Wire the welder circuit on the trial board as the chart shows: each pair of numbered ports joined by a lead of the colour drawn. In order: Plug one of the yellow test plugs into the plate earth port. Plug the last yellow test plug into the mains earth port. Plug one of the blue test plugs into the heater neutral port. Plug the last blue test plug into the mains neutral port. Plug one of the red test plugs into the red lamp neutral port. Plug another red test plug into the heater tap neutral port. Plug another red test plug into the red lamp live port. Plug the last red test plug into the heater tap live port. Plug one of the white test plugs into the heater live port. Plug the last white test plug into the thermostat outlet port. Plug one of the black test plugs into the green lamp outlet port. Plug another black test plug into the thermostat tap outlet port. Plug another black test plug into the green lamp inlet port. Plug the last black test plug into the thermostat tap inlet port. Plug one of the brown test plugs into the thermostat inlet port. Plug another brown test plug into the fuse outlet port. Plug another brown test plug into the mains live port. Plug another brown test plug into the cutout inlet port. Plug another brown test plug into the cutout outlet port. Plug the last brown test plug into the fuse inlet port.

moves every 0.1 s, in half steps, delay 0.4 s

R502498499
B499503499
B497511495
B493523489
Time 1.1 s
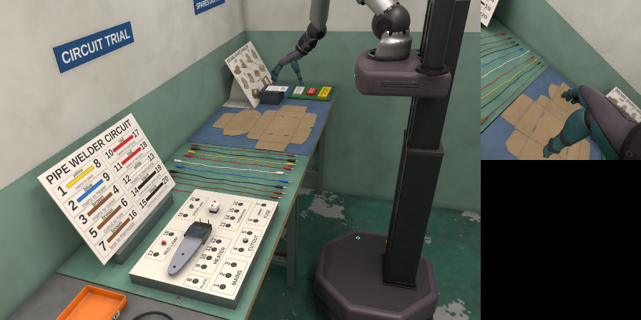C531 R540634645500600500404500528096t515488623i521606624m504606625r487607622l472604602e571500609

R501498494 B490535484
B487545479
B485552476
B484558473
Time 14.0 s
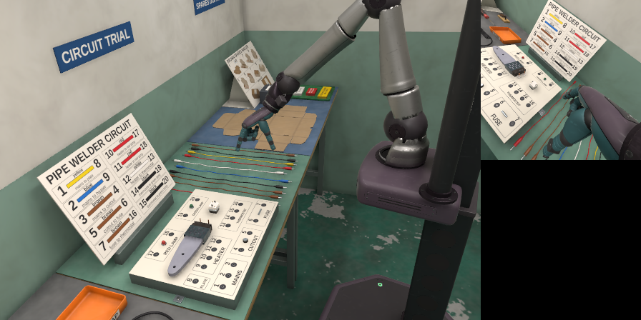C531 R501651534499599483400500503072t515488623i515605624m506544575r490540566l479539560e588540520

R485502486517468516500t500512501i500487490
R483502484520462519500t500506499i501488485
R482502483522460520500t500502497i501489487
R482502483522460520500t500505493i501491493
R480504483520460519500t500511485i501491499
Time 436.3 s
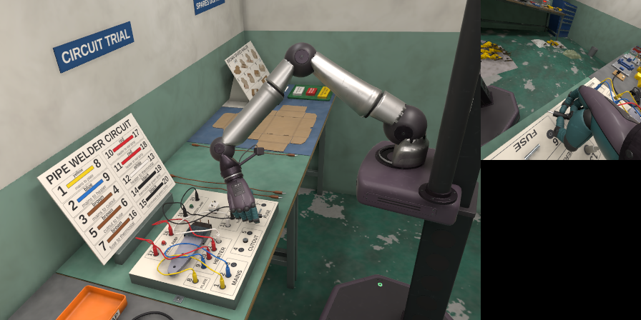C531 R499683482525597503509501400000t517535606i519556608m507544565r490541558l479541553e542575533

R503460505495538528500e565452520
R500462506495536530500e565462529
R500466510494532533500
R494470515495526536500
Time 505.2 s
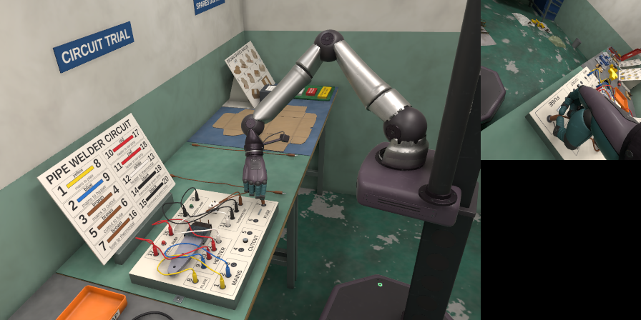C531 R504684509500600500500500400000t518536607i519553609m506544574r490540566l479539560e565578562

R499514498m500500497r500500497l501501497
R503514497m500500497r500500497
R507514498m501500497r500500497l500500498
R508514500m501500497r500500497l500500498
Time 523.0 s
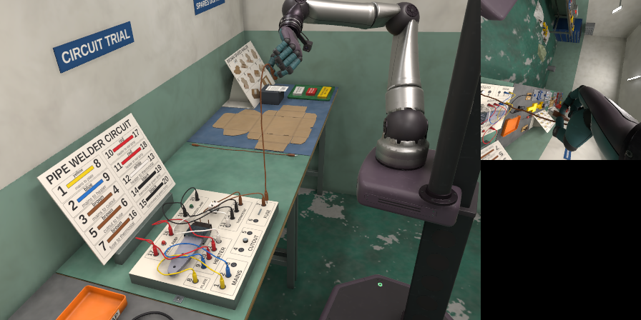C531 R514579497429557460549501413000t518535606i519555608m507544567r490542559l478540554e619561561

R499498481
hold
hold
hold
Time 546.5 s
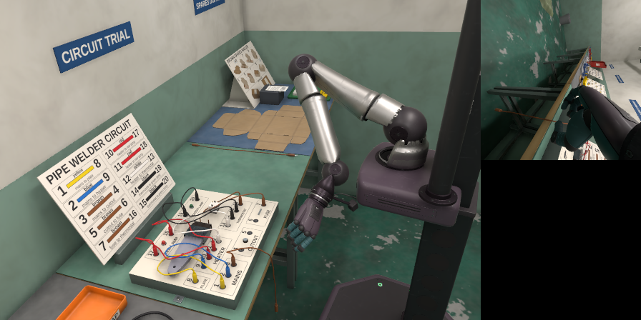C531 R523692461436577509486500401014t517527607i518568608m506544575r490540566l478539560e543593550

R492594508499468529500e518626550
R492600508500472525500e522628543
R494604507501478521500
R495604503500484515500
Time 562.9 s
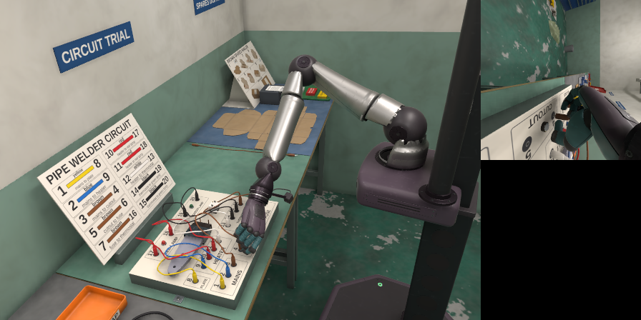C531 R486689457437576486521500402011t518528606i518566608m506543574r490540567l479539559e544594552

R499486498505510464500r499500500
R499486498505512462500r500500499
R496486499504512460500
R496486499504512460500
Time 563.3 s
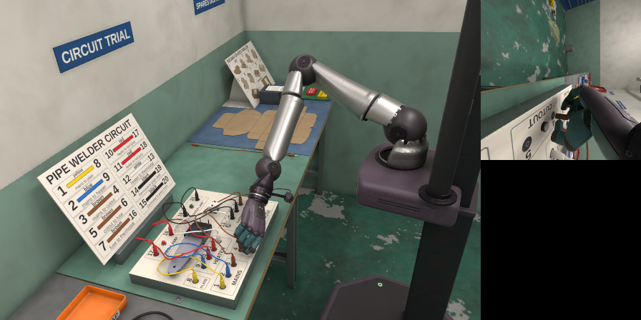C531 R486689457440579488520500402011t518528606i518566608m506543574r490540568l479539559e544592550

R496486499504512460500
R496486499504512460500r500500499
R496486499504512460500m500501501
R496488501504512460500
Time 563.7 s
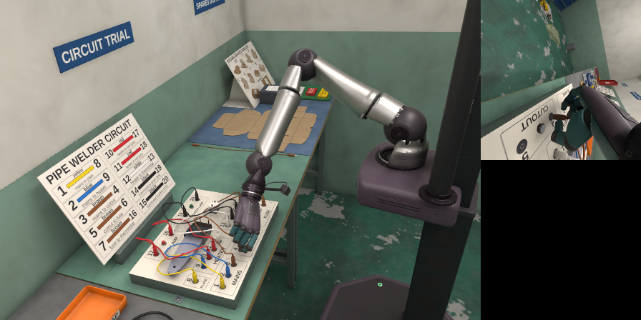C531 R486687457458590493513498401011t518528606i518566608m506543574r490540567l479539559e542586544

R496486501506512460500m499501501
R496488499505510462500
R498490500503508472500
hold
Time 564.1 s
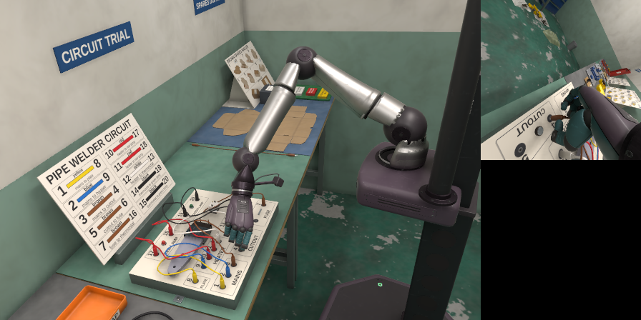C531 R486686457479598497506498400011t518528606i518566608m507544574r490540566l479539559e540584538

Rm500499500
hold
hold
hold
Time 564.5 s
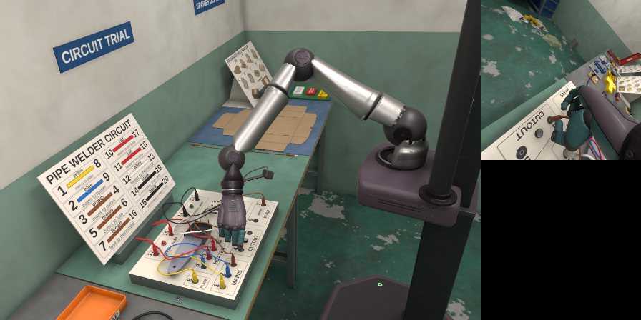C531 R485684457499600500500500400012t518528606i518566608m506544575r490540566l479539559e538584534

hold
hold
R503500503
hold
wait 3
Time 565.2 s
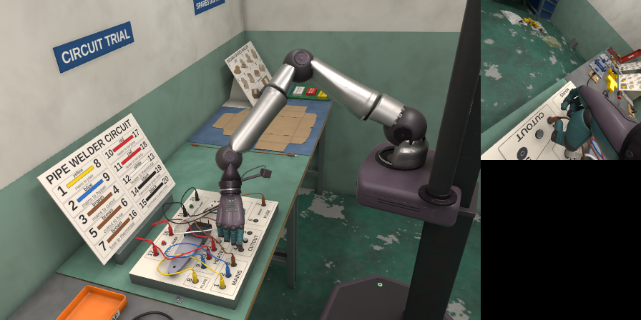C531 R486684457500600500500500400011t518528606i518566608m506543575r490540566l479539559e538584534

R501500502t500505500i500495500
R499500504
Ri500495500
R500498502i501495500
Rt500501500i501495500
Rt500502500i501495500
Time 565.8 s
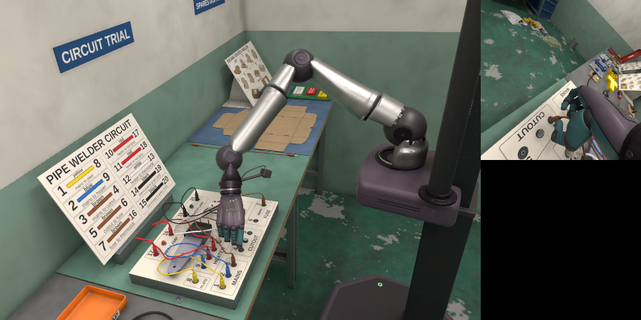C531 R486684457500600500500500400008t518531606i518563608m506543575r490540566l479539559e538585534

Rt500503500i500495500
Rt500503500i500495500
R506500501t500503500i500495499e500494494
R510504500t500498500i500497499e500494494
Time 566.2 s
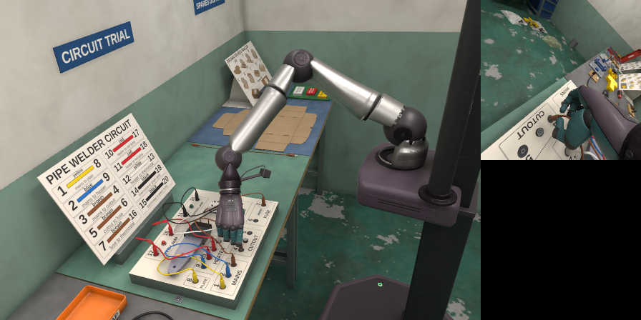C531 R485684457500600500500500400002t518534606i519558608m506543575r490540566l479539559e538585534

R512508501t500503498i501495497m500500499r500500499e499498496
R510512502t501509495i502491494m501500497r500500497l501501498e498506500
R501512502t502513493i503488492m501500497e496510501
R498514501m500500497r500500497l501501497e492514498
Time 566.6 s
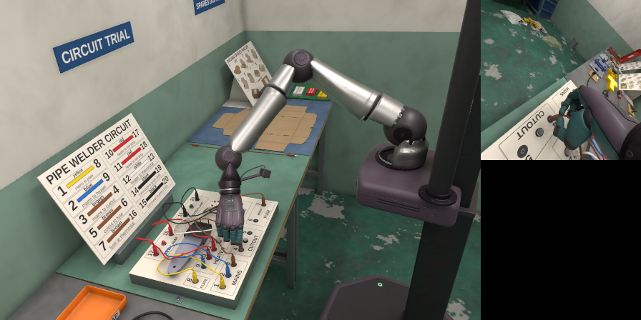C531 R485684457500600500499500400000t518536607i519554608m506543575r490540566l479539559e538584533

R498514500m500500497r500500497e491512496
R503514497m500500497r500500497l500500498e493510496
R506512500m500500497r500500497l500500498e496506499
R510512502e498506501
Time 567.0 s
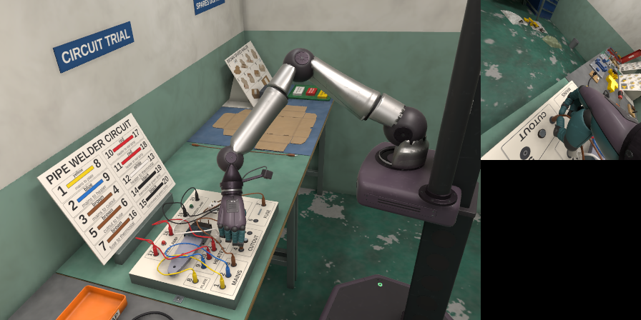C531 R486685457500600499500499400000t518536606i519553607m507543572r490540563l479540557e537584533

R509512506i502488493m500500497r500501497l500501498e499508506
R508514508
R504514509m500500497l500501498
R502514509r499501498l500501498
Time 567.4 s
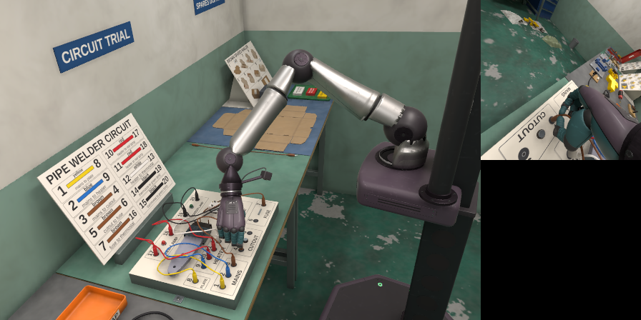C531 R486686457500600500500500400000t518536605i519553607m507543568r490540560l479540554e537585533

R500514506
R503514503m500501498r500501499
R504514501
Rm500501499r500502499
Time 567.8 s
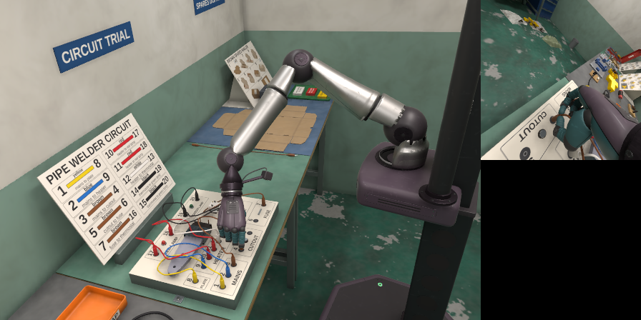C531 R486686457500600499499499400000t518536605i520553607m507543565r490541558l478541552e537585533

hold
hold
R505506503t501511495i501490494m500500501r500500501
R505502503t500503499i500498497m500499505r500500503l501498502
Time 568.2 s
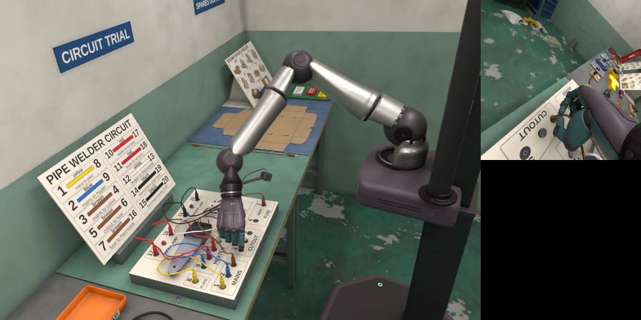C531 R486687457500600499499499400000t518536605i520553607m507544563r490543556l478542551e537585533

R503502503t500496501i499509500m500501507r500498507l500499504
Rt500492501i498512500m500499509r500497508l500498505
Rt500491502i498512502m500500506r500498506
R502496500t500495501i499506501m500499504r500499503l500500502
R502486500t500499500i500501500m499500503r500500502l501500502
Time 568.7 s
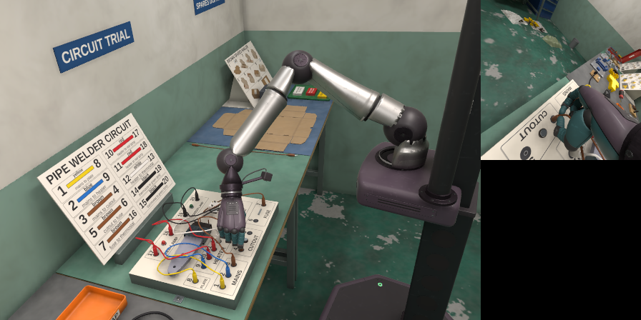C531 R486687457500600500500500400000t517536605i520555606m507544567r490542559l479540553e537585533

R502472500
R502454499m500500501l500500502
R502440499m500500499l500500502
R500430498
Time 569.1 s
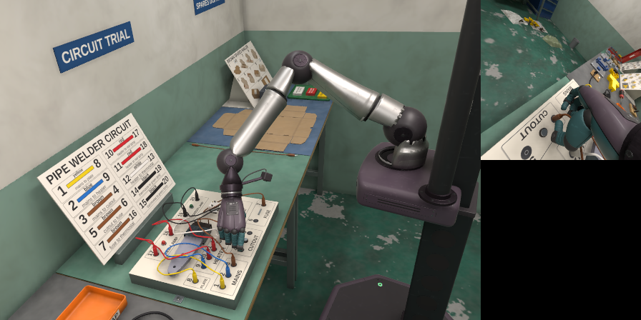C531 R486687457500600500500500400012t517528607i518566608m506543574r490540565l478540557e537585534

R500430500
R500438500
R500450500
R502470500
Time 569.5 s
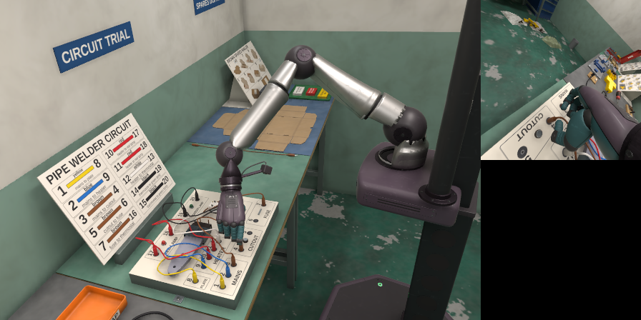C531 R486678457500600500500500400011t517528606i518566607m506543574r490540566l479539559e540580533

R502484500
hold
hold
hold
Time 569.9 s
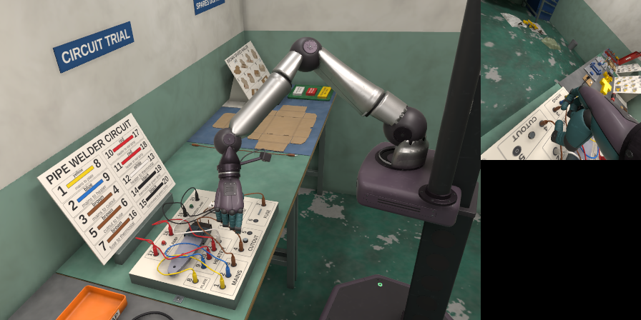C531 R486670457500600500500500400011t517528606i518566607m506543574r490540566l479539560e543576533

R511498523t500501500
R518498550500502498500t500503499i500497499m500500499r500500499l500500499
R528496587500506498500t500501500i499500500m501500500r499500500l501500500
R536494612499508496500t500502499i500498499m500500499r500500499l500500499
R542494630499510496500t500499501i500500501m500500501r500500501l500500501
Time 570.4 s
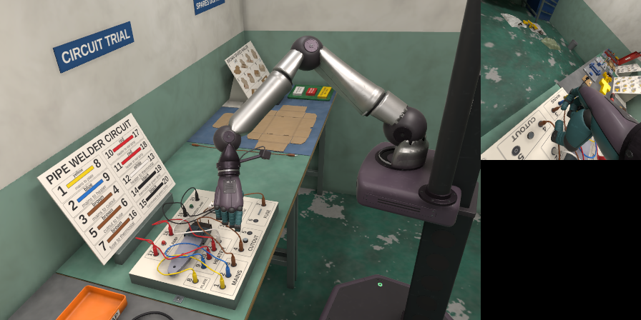C531 R486669457500600500500500400011t517528606i518566607m506543574r490540566l479539560e543575533

R544496637499510496500
R546496639499510496500
R546496637500508494500
R546496637500508494500
